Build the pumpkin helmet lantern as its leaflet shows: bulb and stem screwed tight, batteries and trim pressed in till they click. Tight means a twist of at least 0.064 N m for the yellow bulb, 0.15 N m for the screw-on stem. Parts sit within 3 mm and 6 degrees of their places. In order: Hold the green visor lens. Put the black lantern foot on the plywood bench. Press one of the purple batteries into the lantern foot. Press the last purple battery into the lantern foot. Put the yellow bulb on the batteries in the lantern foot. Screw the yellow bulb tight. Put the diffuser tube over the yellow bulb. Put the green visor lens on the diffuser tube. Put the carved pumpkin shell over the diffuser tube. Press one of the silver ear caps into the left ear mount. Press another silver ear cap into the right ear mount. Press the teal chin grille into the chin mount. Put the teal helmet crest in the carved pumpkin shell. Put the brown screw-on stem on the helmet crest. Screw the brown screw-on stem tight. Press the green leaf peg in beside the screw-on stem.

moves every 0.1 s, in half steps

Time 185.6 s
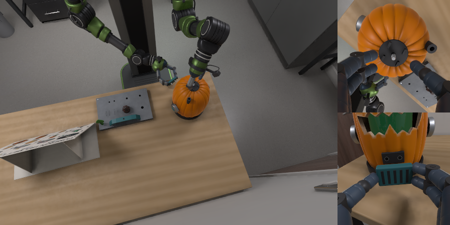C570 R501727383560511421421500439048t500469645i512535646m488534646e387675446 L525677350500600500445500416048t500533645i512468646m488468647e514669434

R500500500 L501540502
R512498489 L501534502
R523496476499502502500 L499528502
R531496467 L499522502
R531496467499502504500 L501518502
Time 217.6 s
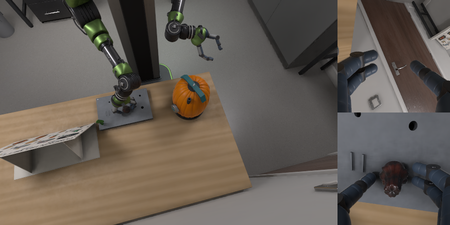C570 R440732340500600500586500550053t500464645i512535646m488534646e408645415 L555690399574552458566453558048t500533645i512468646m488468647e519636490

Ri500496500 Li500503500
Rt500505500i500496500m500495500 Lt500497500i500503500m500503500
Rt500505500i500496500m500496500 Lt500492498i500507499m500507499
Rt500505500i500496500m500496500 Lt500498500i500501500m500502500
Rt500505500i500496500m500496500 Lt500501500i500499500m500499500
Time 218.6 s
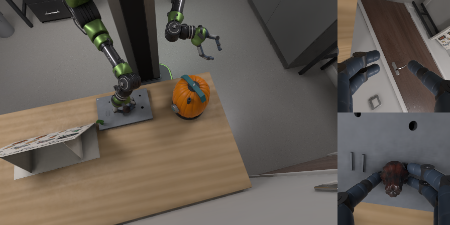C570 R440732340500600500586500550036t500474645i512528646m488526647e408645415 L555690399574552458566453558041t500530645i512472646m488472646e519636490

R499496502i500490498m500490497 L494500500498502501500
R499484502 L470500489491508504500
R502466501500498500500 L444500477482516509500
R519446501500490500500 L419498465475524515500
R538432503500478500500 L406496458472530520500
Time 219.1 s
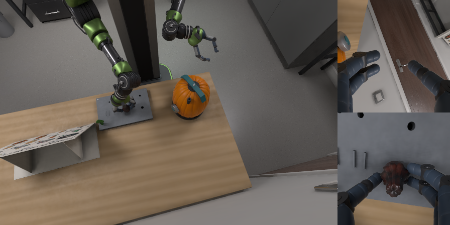C570 R440728340500600500586500551035t500474645i512528646m488526646e408646416 L549690396570551450571459557041t500530645i512472646m488472646e524636489

R561428505500464500500 L397494452471532522500
R578432505501454498500 L394492449471532522500
R591436507501450498500 L389490446469530523500
R595440508501448498500 L384488443469528523500
R596442510501446498500 L383486441467524523500
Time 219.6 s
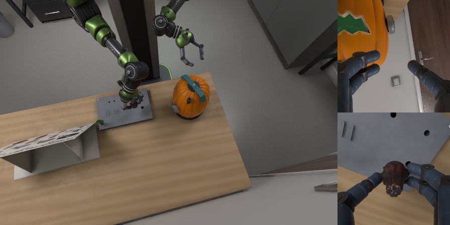C570 R454715341500600500569499572035t500474645i512528646m488526646e409646416 L528688386551547428586481548041t500530645i512472646m488472646e535637481

R596442510501444498500 L388486436467520523500
R596442512502444499500 L410488432467510517500
R596440512502444499500 L435490432470500510500
R595438515502446499500 L462494450478496504500
R595436515501446498500
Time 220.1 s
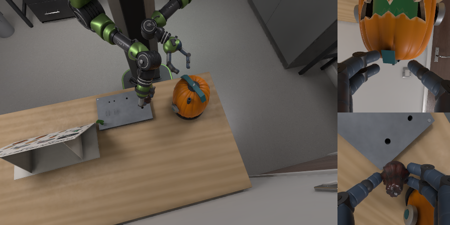C570 R472705343500600502539498592035t500474645i512528646m488526646e413645414 L512686373542536417590499544041t500530645i512472646m488472646e531641471

R597434514501446498500
R597434514501446498500
R599430514501444498500
R597430514500444500500
R596428512500444500500
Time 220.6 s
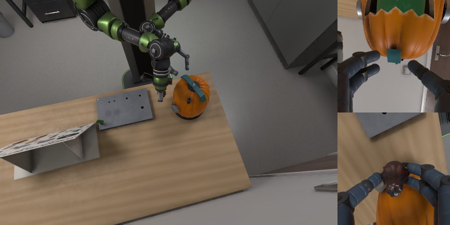C570 R491692345500600503504497600035t500474645i512528646m488526646e421643410 L512686372542534416589500545041t500530645i512472646m488472646e530642469

R596426512500446500500
R596426512499446498500
R597426514499446498500
R597426514499446498500
R597428516497444497500
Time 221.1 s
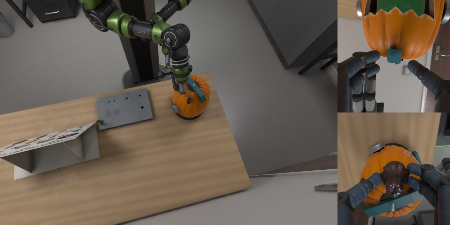C570 R510679347499600502469497595035t500474645i512528646m488526646e432640406 L512686372542534416589500545041t500530645i512472646m488472646e530642469

R598434518497444497500
R592448519497448497500
R568484515497462497500 L498498501
R540518510
R518530506499488498500
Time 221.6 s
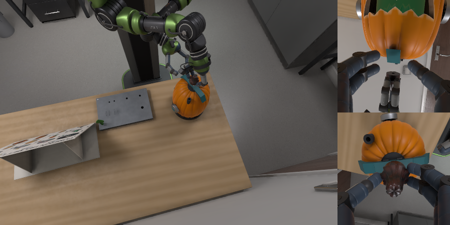C570 R525672350500600500442499581035t500474645i512528646m488526646e441636403 L512686372542534416589500545041t500530645i512472646m488472646e530642469

hold
R499510502
R496502501499500498500
hold
hold
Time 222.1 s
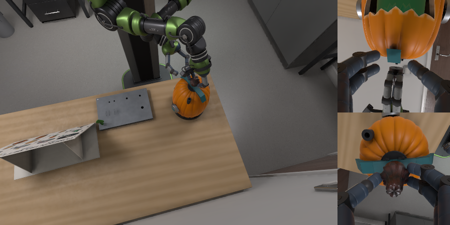C570 R526675350500600500440500580035t500474645i512528646m488526646e440636403 L512686371542534416589500545041t500530645i512472646m488472646e530642469

hold
R499498502
R499500502 L501502496
R499502502 L506508482
R498506501 L511510472
R498510501t500511497i500489497m500490497 L512512468
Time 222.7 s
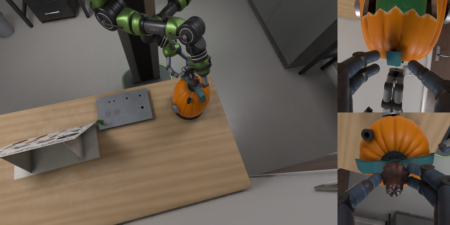C570 R526675350500600500440500580035t500474645i512528646m488526646e440636403 L513687369542534416589500545041t500530645i512472646m488472646e528642469

R496514501 L510508475
R496514501
R496514501
R499512502 L500500500500498500500
R499508502
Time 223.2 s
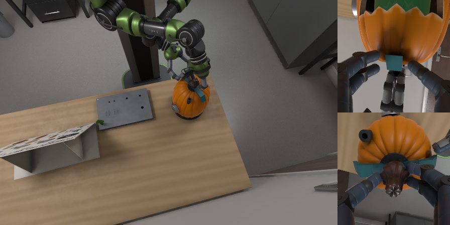C570 R526678350500600500440500580035t500474645i512527646m488526646e440636404 L514688366542534416589500545041t500530645i512472646m488472646e526642469

R499504502
hold
hold
hold
R496498501498528501500 Lt500496500i500503500m500504500
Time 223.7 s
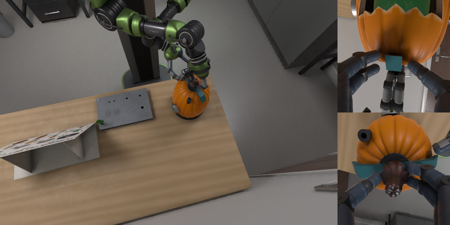C570 R526679350500600500440500580035t500474645i512527646m488526646e440636404 L514688366543534416589500546041t500530645i512472646m488472646e525643469

R498498501499556502500 Li500504500
R496498501499588502500 Lt500496500m500505500
R498500501501606502500 Lt500496500i500504500m500504500
R496500501500618500500 Lt500496500i500504500m500504500
R496500501498624501500 Lt500496500i500504500m500504500
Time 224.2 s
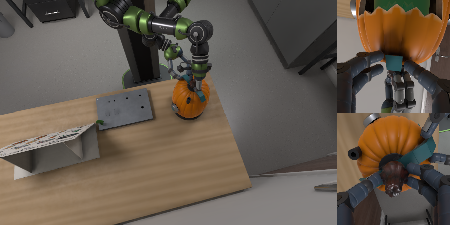C570 R526679350500600501495499600035t500474645i512527646m488525646e446633403 L514688366543534416589500546029t500524645i512477646m488478646e525643469

R496500501498628501500 Lt500496500i500504500m500504500
R496498501498628501500 Lt500496500i500504500m500504500
R496498501499628502500 Lt500496500i500504500m500504500
R494498502501622502500 Lt500496500i500504500m500504500
R494498502501590502500 Lt500501500i500499500m500504500
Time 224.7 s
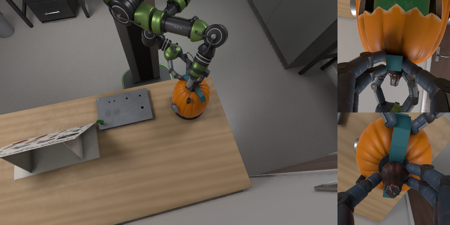C570 R526679350500600500569499572035t500474645i512527646m488525646e458624398 L514688366543534416589500546021t500520646i512481647m488483646e526643469

R497498503501554502500 Lt500501500m500505500
R497498503 Lt500497499i500502499m500502499
Lt500491497i500507498m500504498
Lt500486495i500510497m500507497
Lt500486495i500510497m500508497
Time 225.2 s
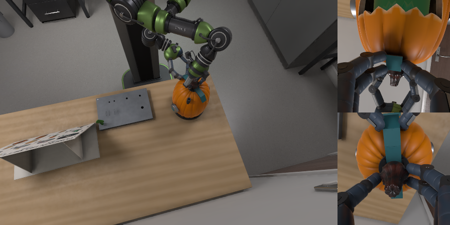C570 R526679350500600500580500560035t500474645i512527646m488525646e461620396 L514688366543534416589500546018t500518645i512481646m488484646e526643469

Rt500509498i500493498m500493498 Lt500488496m500509497
R497492505500502500500t500503500i500498500m500498500
R497486505500500500500t500499500i500501500m500501500
R497486505500478500500t500498500i500502500m500502500
R499490502500448500500t500498500i500503500m500503500
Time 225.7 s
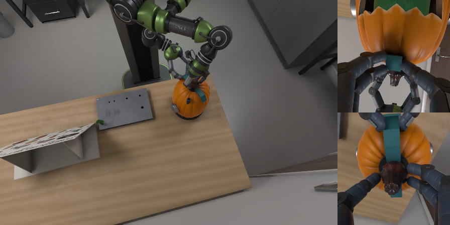C570 R526678350499600501577500563039t500471645i512528646m488527646e461620396 L514688366543534416589500546018t500518644i512481646m488484646e526643469

R499496502499412498500i500502500
R498498501499386498500t500499500i500501500
R496500501500370500500
R496498501498362501500
R498498501498360499500t500500499
